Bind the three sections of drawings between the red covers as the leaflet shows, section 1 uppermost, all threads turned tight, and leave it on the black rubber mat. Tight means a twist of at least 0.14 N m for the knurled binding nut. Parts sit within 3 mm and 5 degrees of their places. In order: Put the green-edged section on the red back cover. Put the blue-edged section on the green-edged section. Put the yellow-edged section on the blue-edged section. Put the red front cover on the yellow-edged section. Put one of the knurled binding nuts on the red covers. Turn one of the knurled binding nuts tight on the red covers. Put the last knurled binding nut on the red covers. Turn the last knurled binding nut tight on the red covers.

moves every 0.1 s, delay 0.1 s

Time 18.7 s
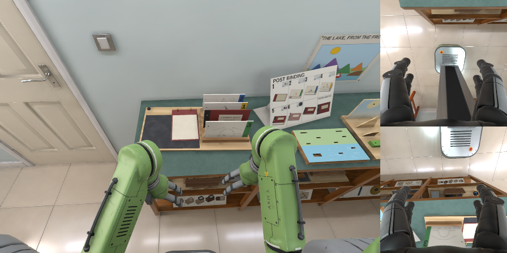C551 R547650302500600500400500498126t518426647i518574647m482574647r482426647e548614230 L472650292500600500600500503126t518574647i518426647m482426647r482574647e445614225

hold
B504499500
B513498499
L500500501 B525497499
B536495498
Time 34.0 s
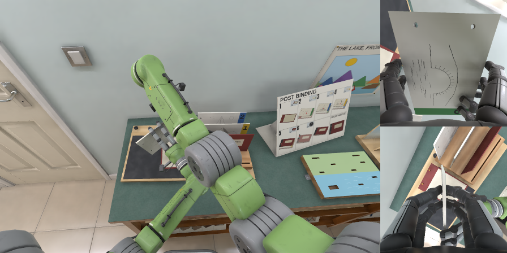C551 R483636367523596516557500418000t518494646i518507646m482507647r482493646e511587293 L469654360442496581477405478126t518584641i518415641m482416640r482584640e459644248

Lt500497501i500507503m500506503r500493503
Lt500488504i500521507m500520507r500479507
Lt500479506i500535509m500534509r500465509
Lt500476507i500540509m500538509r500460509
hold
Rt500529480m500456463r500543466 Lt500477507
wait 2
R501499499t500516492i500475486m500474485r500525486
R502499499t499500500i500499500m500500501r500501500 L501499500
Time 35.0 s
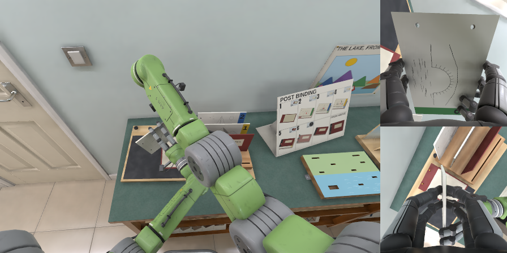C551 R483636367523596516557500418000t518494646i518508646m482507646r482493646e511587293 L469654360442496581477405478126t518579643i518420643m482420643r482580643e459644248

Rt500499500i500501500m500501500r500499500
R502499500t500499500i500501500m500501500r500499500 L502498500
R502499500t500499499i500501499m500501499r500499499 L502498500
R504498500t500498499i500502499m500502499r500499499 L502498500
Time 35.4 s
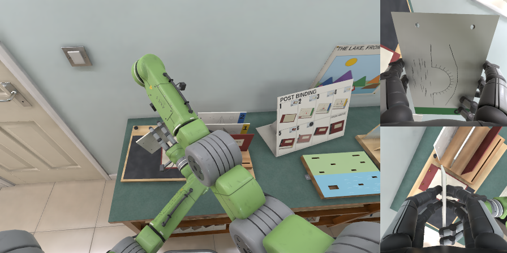C551 R484635368523596516557500418004t518491646i518510647m482510647r482490647e512587293 L470654360442496581477405478126t518579643i518420643m482420643r482580643e460644249

R510494505t500491500i500509499m500509499r500491499
R518488511t500488501i500511500m500512500r500486500
R527481517t500492500m500509500r500489500
R534477521t500497500r500495500e513493516 L500499499499500499500e501499501
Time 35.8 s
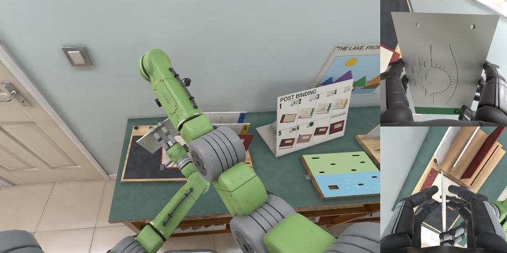C551 R489632371523596516557500418022t518481646i518519646m482518647r482481646e513585295 L470654360442496581477405478126t518579643i518420643m482420643r482580643e460643249

R540478523500502501500i500501500r500500501e516494518 L499500500494503499500e496498495
R542483522500505502500r500501500 L497501501489506498500
R540496516499509504500 L496501501483509496500
R537510509498513506500 L495501502478511495500
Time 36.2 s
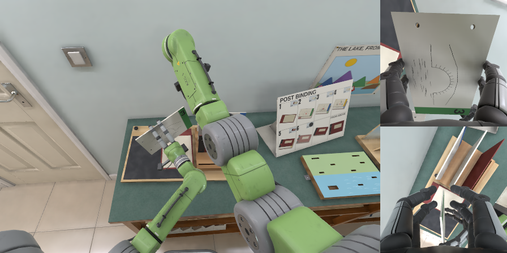C551 R506625381521597514552501415026t518480646i518521647m482521646r482479647e520582302 L469656361447508585474404492126t518579643i518420643m482420643r482580643e458644246

R536516505498516507500 L494501503476513495500
R536518505498517507500 L494501503475513495500
R536518505498516508500t500499500 L495501504475513495500
R536518505497516508500 L495502504475513495500
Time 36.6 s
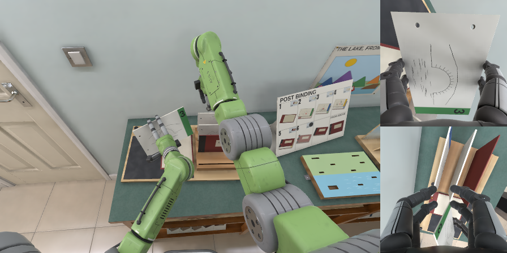C551 R522632385513599506530502405026t518480646i518521647m482521646r482479646e530585306 L467658363465543583469411533126t518579643i518420643m482420643r482580643e453642242

R540519506497516507500 L495502504475513495500
R543520507498514507500 L495503505475514495500
R543520506499511505500 L495503505475515496500
R542519505500507503500 L495503505476516498500
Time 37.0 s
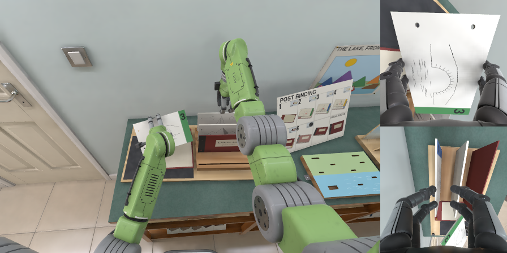C551 R541643388502600500506500400027t518479646i518521647m482521646r482479646e544590311 L465661365487577563476436573126t518579643i518420643m482420643r482580643e454635253

R534515504500504502500 L496503505477518499500
R523510502 L496504505479519499500
R511504501 L496505505481521501500
R503500499 L496507505483523502500
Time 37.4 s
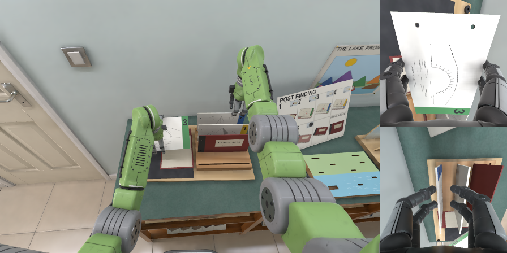C551 R552648390500600499503499400027t518479646i518521647m482521646r482479646e550591312 L463664367502593537501463593126t518579643i518420643m482420643r482580643e453627270

L498507504486524503500
L499508504488525504500
L500508504490527504500
L501508503493527504500
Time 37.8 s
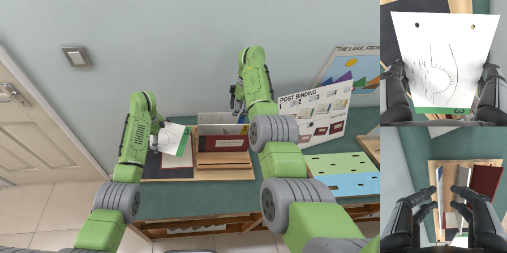C551 R553648390500600500503500400027t518479646i518521647m482521646r482479646e550591312 L464667368507598517534481592126t518579643i518420643m482420643r482580643e453621280

L502508503496527504500
L502509502497528504500
L502508503497528504500
L502509503497528505500
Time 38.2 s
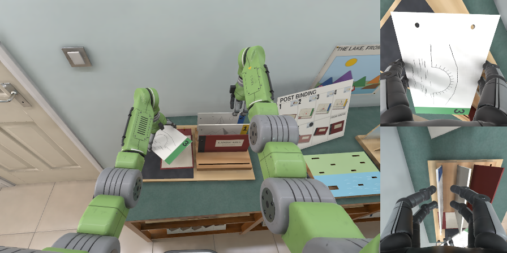C551 R552648390500600500503500400027t518479646i518521647m482521646r482479646e550591312 L464672370506600507570491571126t518579643i518420643m482420643r482580643e454615287

L503508503497528505500
L507509502497528504500
L517508502498526503500
L528508501499524502500
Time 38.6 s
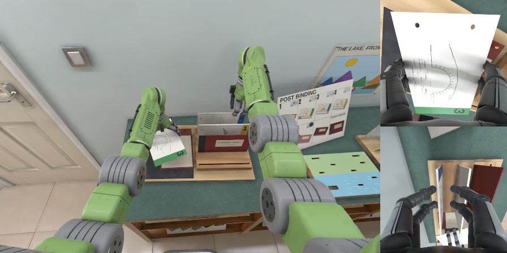C551 R552648389500600500503500400027t518479646i518521647m482521646r482479646e550591312 L467676371501600500594499535126t518579643i518420643m482420643r482580643e456611293

L533507500500519500500
L531507499501514500500
L523511499501509500500
L514514499500505499500
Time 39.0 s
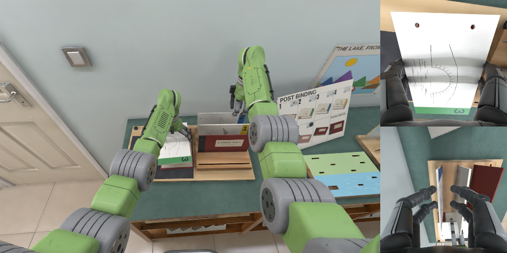C551 R552648389500600500503500400027t518479646i518521647m482521646r482479646e550591312 L480681372499600500600501509126t518579643i518420643m482420643r482580643e463609296

L506509498
L500502498
hold
hold
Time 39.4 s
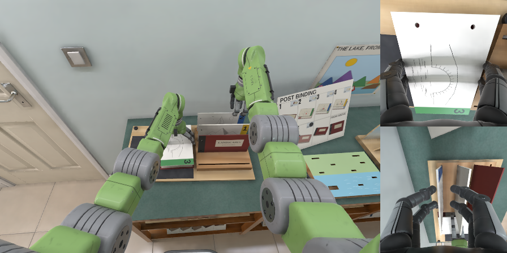C551 R552648389500600499503499400027t518479646i518521647m482521646r482479646e550591312 L483684372500600500600500506126t518579643i518420643m482420643r482580643e465609297

hold
hold
R499499497
R498498497 L498499498
R498498497
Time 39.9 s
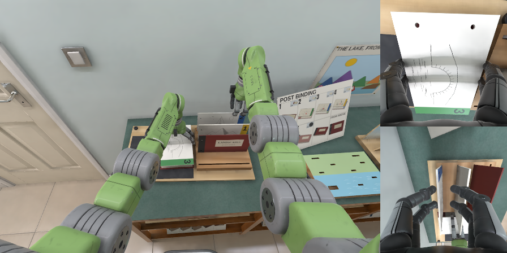C551 R552648389500600500503500400027t518479646i518521647m482521646r482479646e550591312 L482684372500600500600500506126t518579643i518420643m482420643r482580643e464609297

hold
hold
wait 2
L500499499
hold
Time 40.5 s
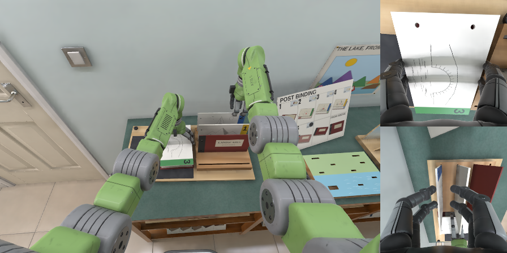C551 R552647389500600500503500400027t518479646i518521647m482521646r482479646e550591312 L482684372500600500600500506126t518579643i518420643m482420643r482580643e464609297

hold
hold
L499499500500501501500
L498500503t500476507m500536509r500460509
L499499502
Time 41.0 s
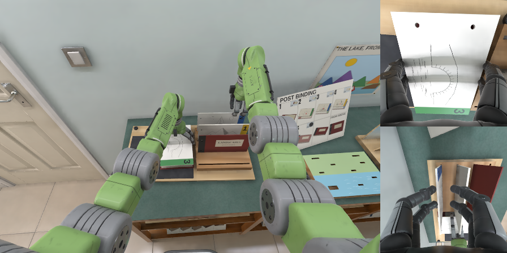C551 R552647389500600500503500400027t518479646i518521647m482521646r482479646e550591312 L482684372500600500600501506126t518579643i518420643m482420643r482580643e465609298

hold
hold
hold
R499507500t500502500i500499500m500499500r500501500 L499499499500500499500
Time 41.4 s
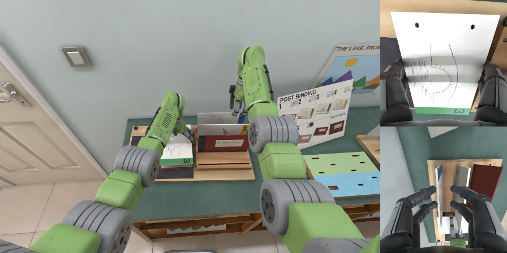C551 R552647389500600499503499400027t518479646i518521647m482521646r482479646e550591312 L482685373499600500600501505126t518579643i518420643m482420643r482580643e465608299

R499516503501500500500t500508498i500488496m500488496r500512496 L499499500
R499521503t500501500i500498500m500498500r500502500 L499499500
R500522501t500505499i500493498m500493498r500507498 L499500499
R500521499t500513495i500482493m500482493r500518493 L499502498
